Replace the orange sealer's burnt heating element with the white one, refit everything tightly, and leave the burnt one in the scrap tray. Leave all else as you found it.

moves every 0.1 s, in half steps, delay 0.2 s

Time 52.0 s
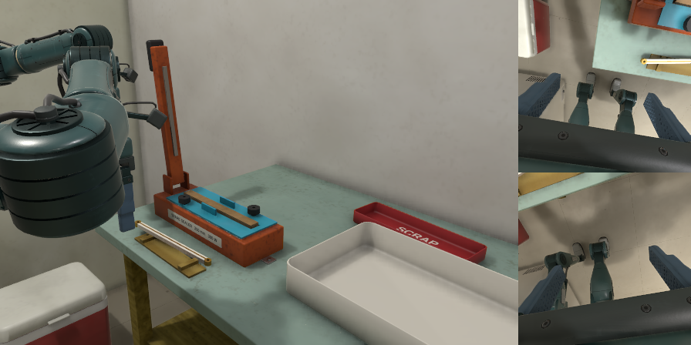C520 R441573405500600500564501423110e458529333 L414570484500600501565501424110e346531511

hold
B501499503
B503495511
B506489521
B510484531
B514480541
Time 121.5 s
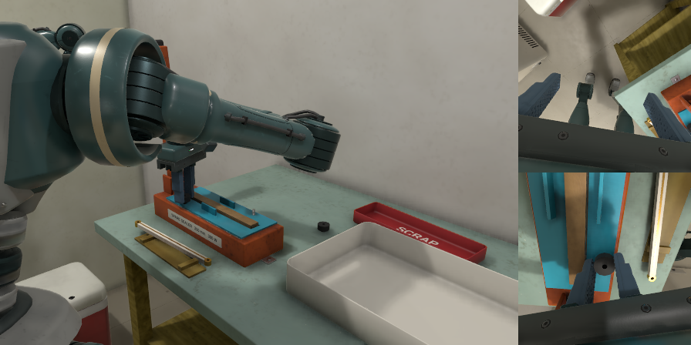C520 R457597475499600500453499412025e520554435 L391570513500600501599500488110e323530487

R500500500500404500500
R500500500502400500500
R500500500502402500500
R500500500502400500500
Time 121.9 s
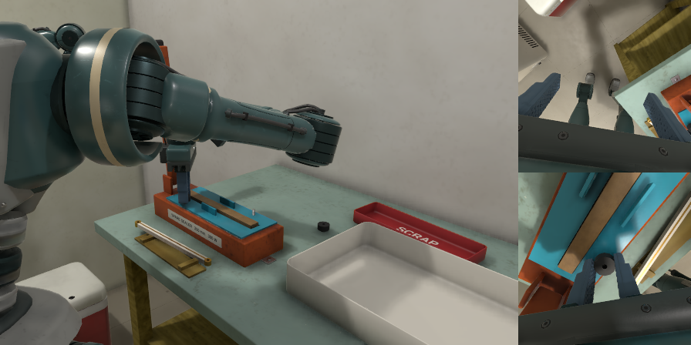C520 R457597475499600500510500401025e521552435 L391570513500600501599500488110e323530487

R500500500502400500500
R500500500502400500500
R500502498502400502500
R500502498500400502500
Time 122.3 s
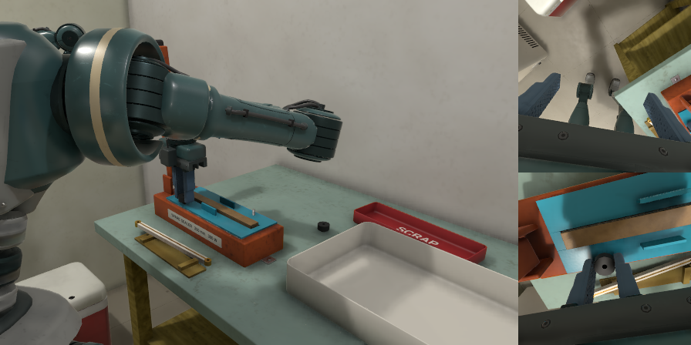C520 R457597475500600499576500435025e521550436 L391570513500600501599500488110e323530487

R500502498500400502500
R500502498500400502500
R500502498500398502500
R502500500500404500500
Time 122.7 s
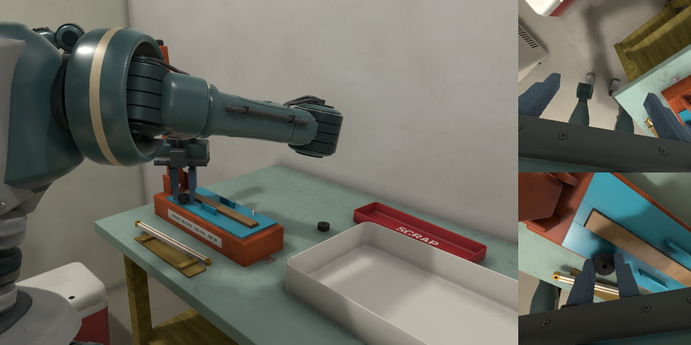C520 R457597475500600499600500505025e521548436 L391570513500600501599500488110e323530487

R500498500500426500500
R500494498500452500500
R500494500500478500500
hold
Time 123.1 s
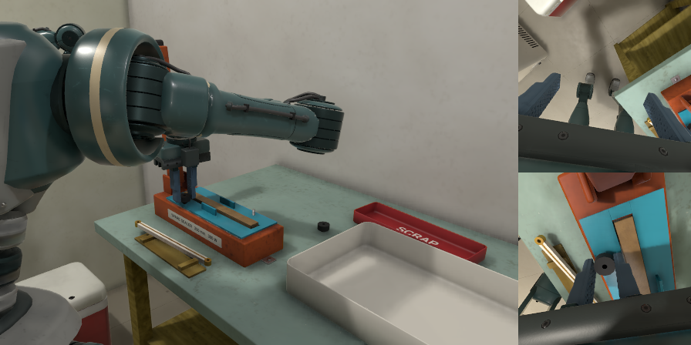C520 R457597475499600499581501559025e522546436 L391570513500600501599500488110e323530487

R500500500
hold
R500498500
R500484500
R504470499
R514460497500506500500
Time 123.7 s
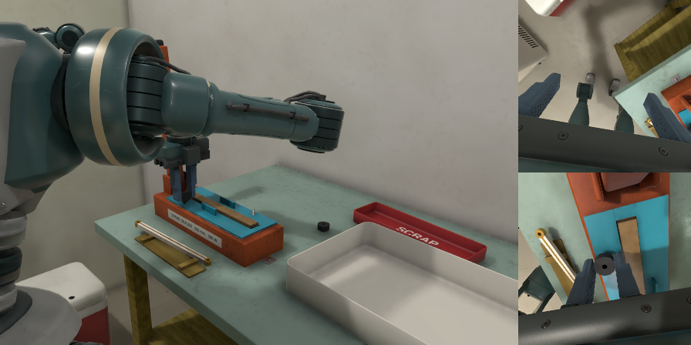C520 R457596475499600499574501567025e522546436 L391570513500600501599500488110e323530487

R527458495500516500500
R543474491500528500500
R553492490500534500500
R555500489498536500500
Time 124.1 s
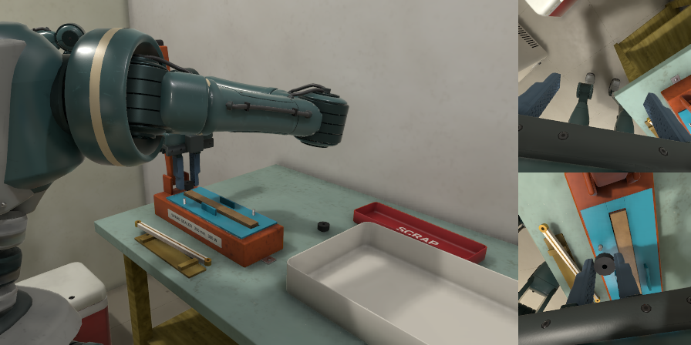C520 R460588475499600499578501562025e524542434 L391570513500600501599500488110e323530487

R555500489500536498500
R555500489500534498500
R557500487500534500500
R557500487500536500500
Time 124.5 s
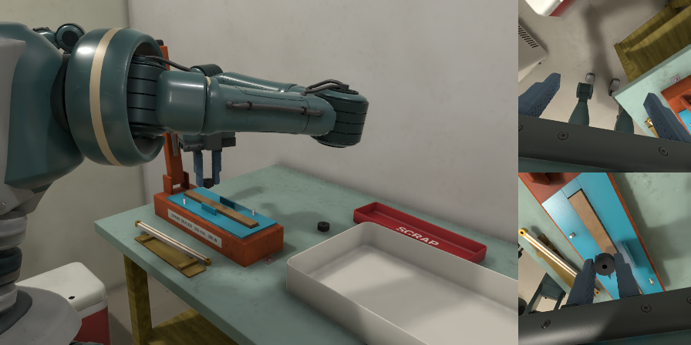C520 R472587472499600499592501539025e529539423 L391570513500600501599500488110e323530487

R557500489500536500500
R555500489500536498500
R555500489500536498500
R557500489500534500500
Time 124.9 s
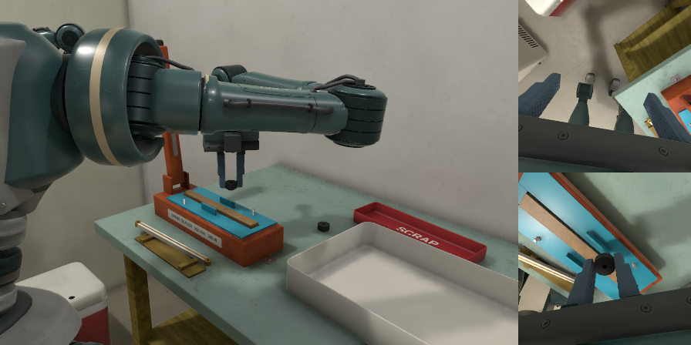C520 R485587470499600500599501513025e533535411 L391570513500600501599500488110e323530487

R557500489500536500500
R555500489500536500500
R557500487500536500500
R557500489500536500500
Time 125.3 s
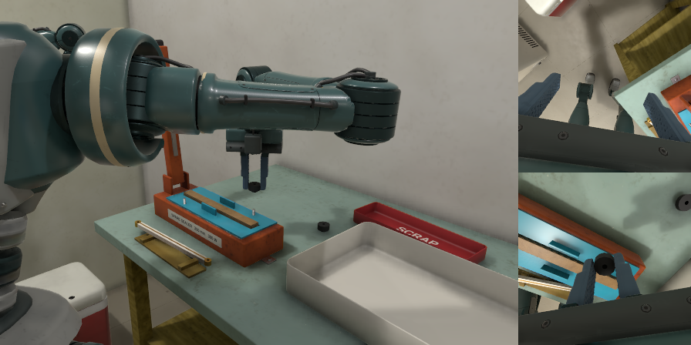C520 R496587467499600500599501489025e534532401 L391570513500600501599500488110e323530487

R555500489500536498500
R555502489500534498500
R555506487500534500500
R547526489500530500500
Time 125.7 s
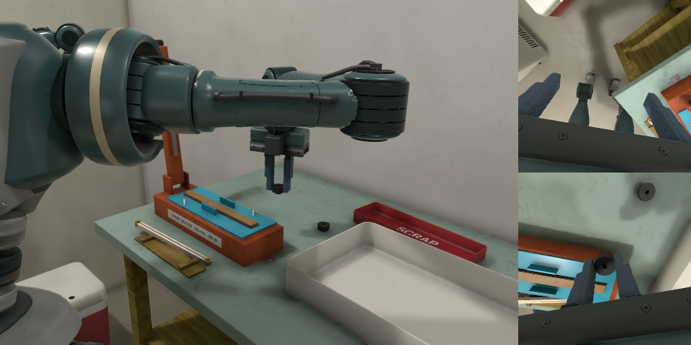C520 R510587465499600500591501459025e534528393 L391570513500600501599500488110e323530487

R537548493500524500500
R520568496
R506580499500504500500
R500576500
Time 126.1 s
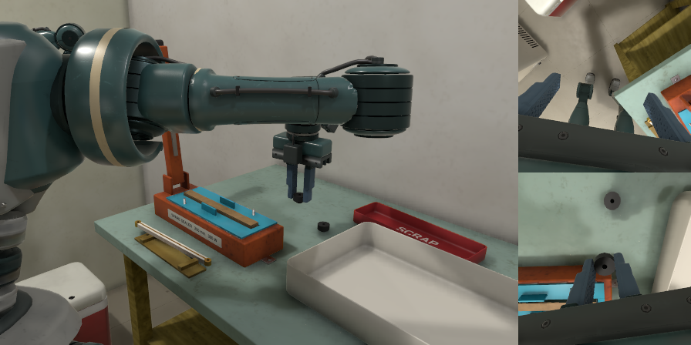C520 R520593462499600500579501439025e534526389 L391570513500600501599500488110e323530487

R500564500
R498546498
R498530498500500500513
R500512500
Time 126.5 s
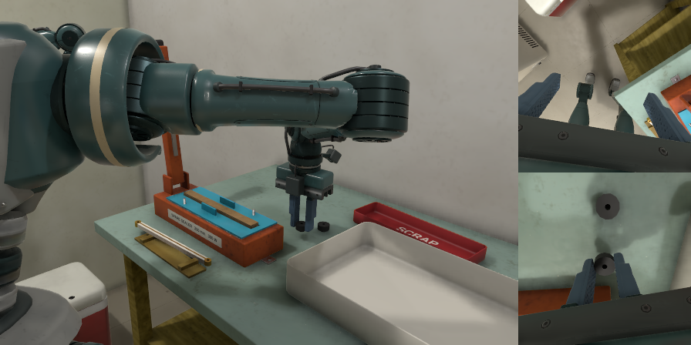C520 R521608462499600500578501438025e534529393 L391570513500600501599500488110e323530487

R500504500
hold
hold
hold
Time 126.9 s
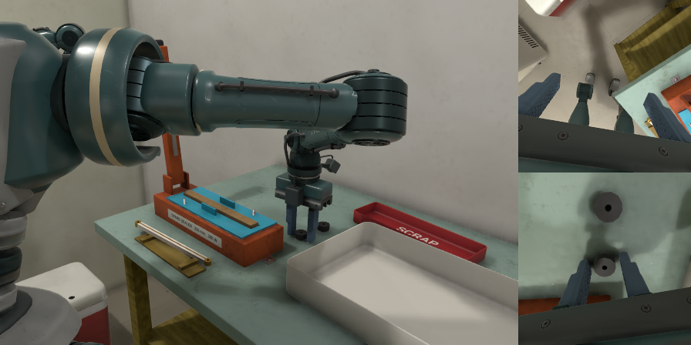C520 R521613462499600500578501438038e534530394 L391570513500600501599500488110e323530487

R500480500
R500456502
R500430502
R500412500
R496404501500506500500
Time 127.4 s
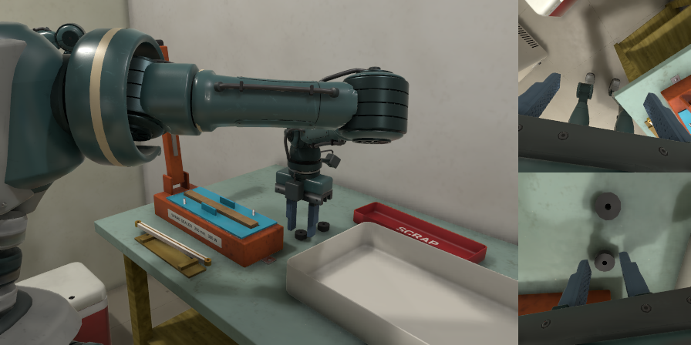C520 R521610462499600500578501438038e534529392 L391570513500600501599501488110e323530487

R488406502500514500530
R478432504500524500500
R473460505500532500500
R469480506500538500500
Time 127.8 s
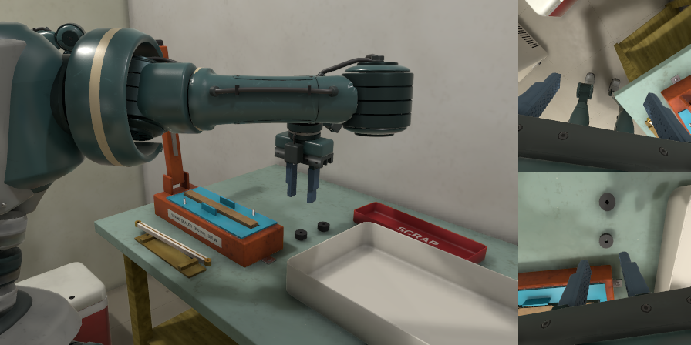C520 R519588462499600500575501434042e534525389 L391570513500600501599501488110e323530487

R466490505500538500500
R466496505500538500500
R466498505500538500500
R468500504500536500500
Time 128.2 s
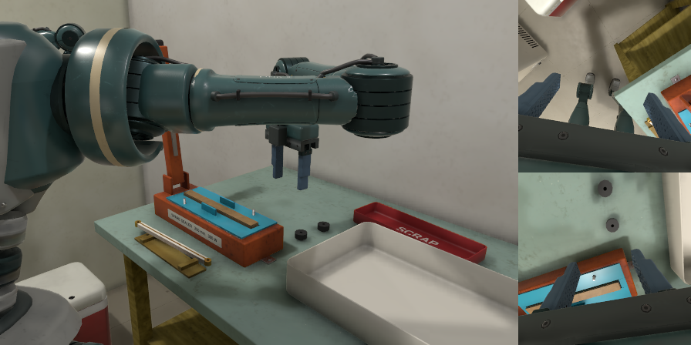C520 R513582463499600501555501417068e534526391 L391570513500600501599501488110e323530487

R466500505500536500500
R466500505500536500500
R466500505500538500500
R468500504500538500500
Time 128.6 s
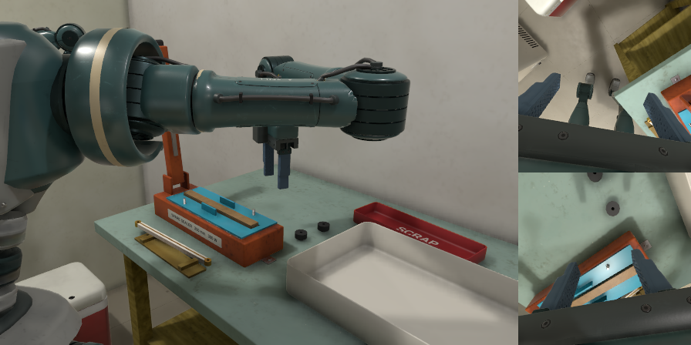C520 R507582464500600501533501406068e534528394 L391570513500600501599501488110e323530487

R468498504500536500500
R469498506500536500500e501504524
R466500505500538500500e501502524
R466500505500538502500
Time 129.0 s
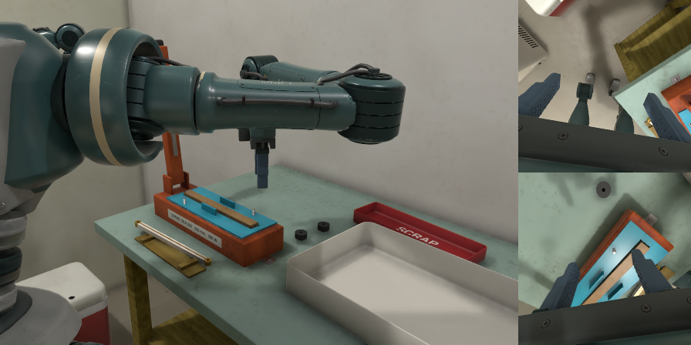C520 R498582465500600500502500400068e534531399 L391570513500600501599501488110e323530487

R468500504500536502500
R466498505500538500500
R466498505500538500500
R466498505500538500500
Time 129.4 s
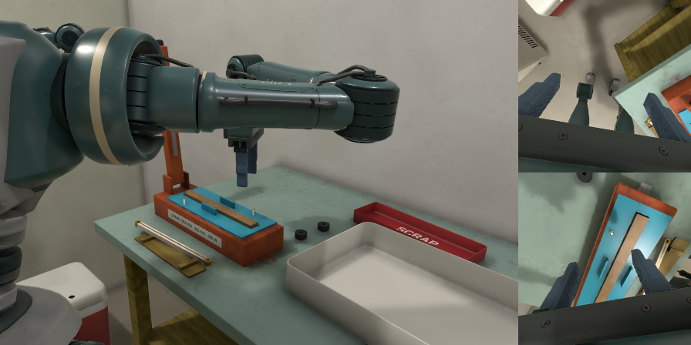C520 R491582466499600500474500404068e534532404 L391570513500600501599501488110e323530487

R468500504500536500500
R468500504500536500500
R468500504500536500500
R473498505500532500500
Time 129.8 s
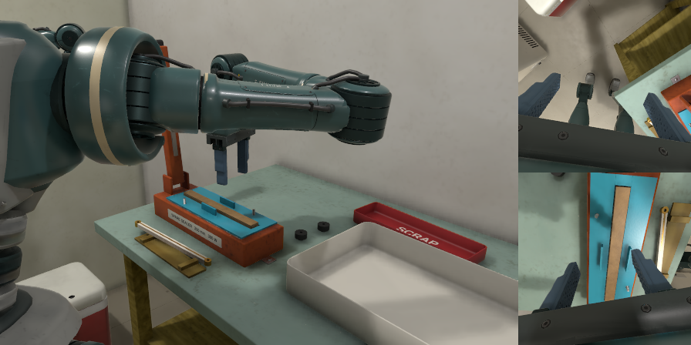C520 R484581467500600500447500415068e533534411 L391570513500600501599501488110e323530487

R478498504500526500500e496500521
R488500502502516500500
hold
R500500498
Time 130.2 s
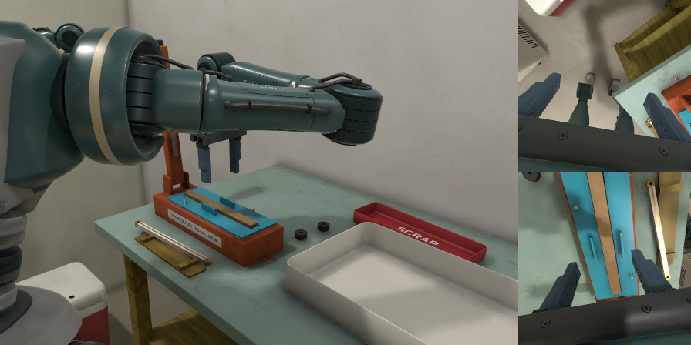C520 R477581468500600500429500430068e532536417 L391570513500600501599501488110e323530487

hold
R500504500
R496518503
R494536503498498502500
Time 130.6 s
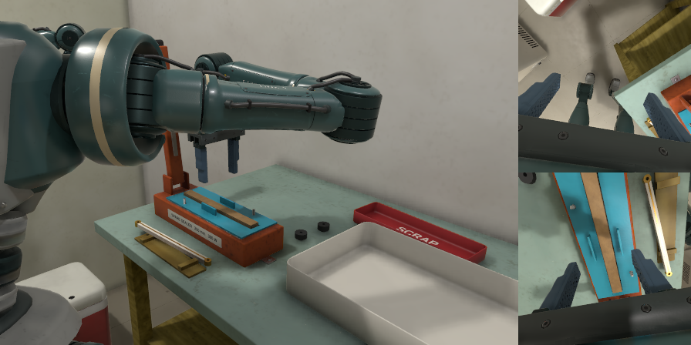C520 R477581468500600501427501432068e532536417 L391570513500600501599500488110e323530487

R493556505
R493566505
R494558503
R498542500
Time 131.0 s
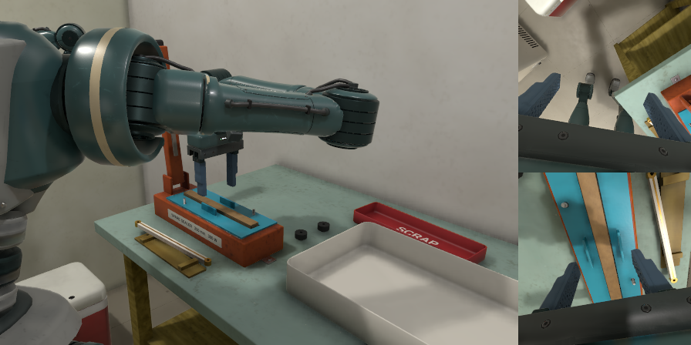C520 R476591469499600500427499432068e531538418 L391570513500600501599500488110e323530487

R500522500
R500508500
hold
R500500500500500500477
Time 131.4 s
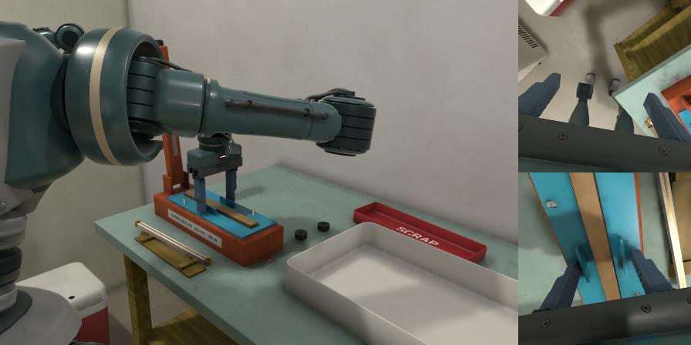C520 R475599469500600500427500431068e531541418 L391570513500600501599501488110e323530487

hold
hold
hold
hold
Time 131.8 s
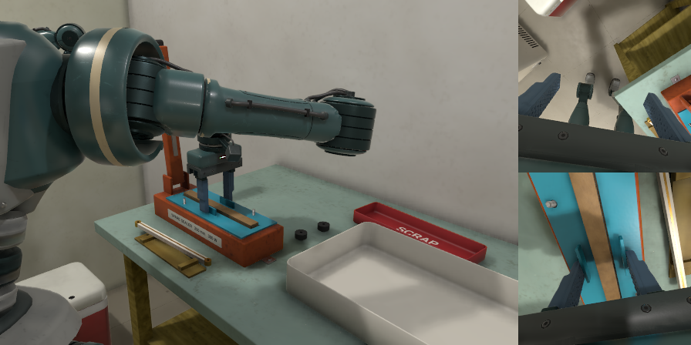C520 R475599469500600500427500431054e530541418 L391570513500600501599500488110e323530487

hold
R500484500
R500470500
R500458500
R505454503
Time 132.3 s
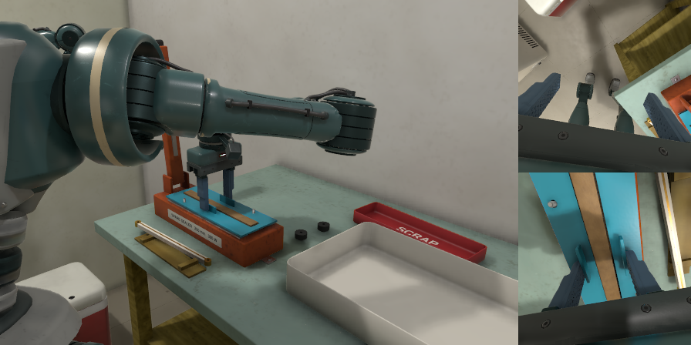C520 R475598469499600500427500431053e531541418 L391570513500600501599501488110e323530487

R527458523
R550468545
R565482561500500498500
R571496570
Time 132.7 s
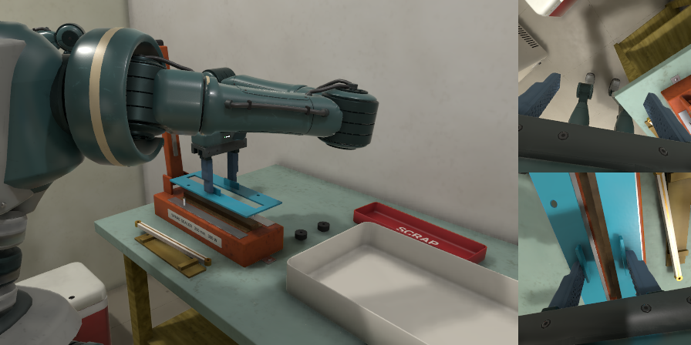C520 R479588473499600500427499431053e531538418 L391570513500600501599500488110e323530487

R572500577
R567498583e487498539
R562498588
R553504585
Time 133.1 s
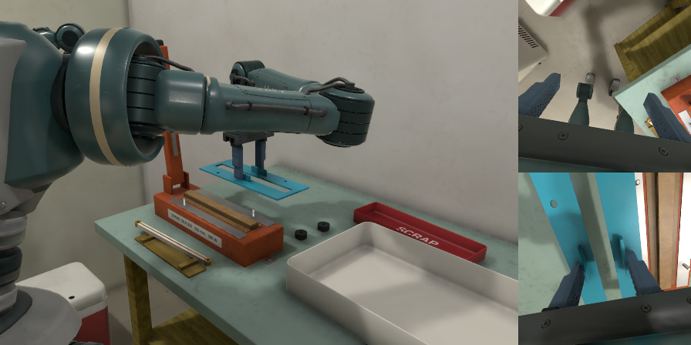C520 R494586488499600499427499431053e530538421 L391570513500600501599501488110e323530487

R542526569
R530552549
R515572524
R504582507
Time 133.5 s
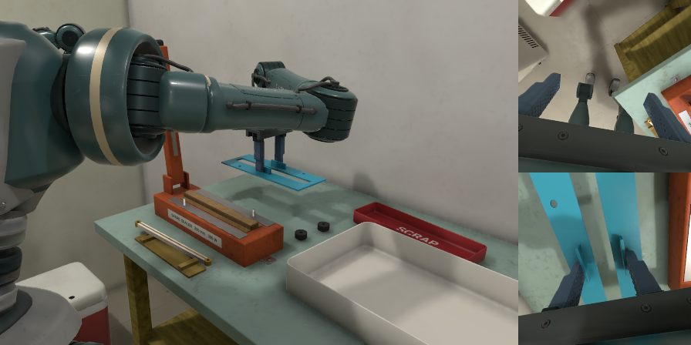C520 R505590505499600499427499431053e526539432 L391570513500600501599501488110e323530487

R498578500
R500566498
R500548498
R500530500500500500514
